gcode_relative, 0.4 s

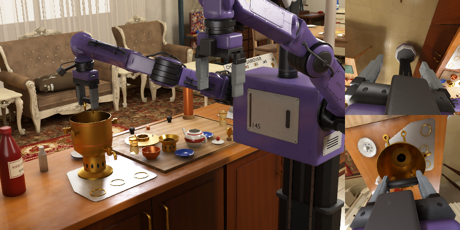R 440 -574 1208, -2 1 -100, -2 100 1, 67. L 561 170 1409, 0 0 -100, 0 -100 0, 94. Base. Camera 1374 908 1684, -64 -71 -29, -73 68 -3

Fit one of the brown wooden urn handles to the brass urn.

T1 G91 G1 X54.3 Y-0.2 Z-11.7 A0.1 B0.1 C0.4 S62.3
